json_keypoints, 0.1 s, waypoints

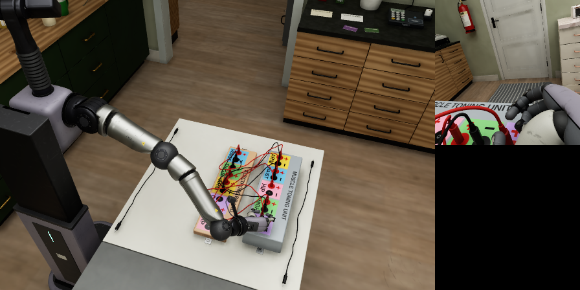R 81 -768 110, 88 -2 -47, -2 -100 0, 10, tips 15 23 91, 14 56 91, 5 36 62, -8 34 55. Base. Camera -706 -878 1185, 68 24 -69, 34 -94 1
{"arm": {"points": [-25.3, -766.2, 165.9, 81.2, -753.4, 110.0, 80.5, -783.4, 109.9], "thumb": [15.0, 23.4, 90.7], "index": [14.4, 55.8, 91.3], "middle": [4.8, 36.2, 62.2], "ring": [-8.3, 33.8, 55.5]}, "base": [0.0, 0.0, 0.000]}

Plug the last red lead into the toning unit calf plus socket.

{"arm": {"points": [-24.7, -766.6, 165.9, 81.6, -752.7, 109.9, 81.1, -784.0, 109.8], "thumb": [14.7, 23.3, 90.5], "index": [14.2, 55.6, 91.1], "middle": [4.7, 36.4, 62.4], "ring": [-8.4, 33.8, 54.9]}, "base": [0.4, 0.1, 0.000]}
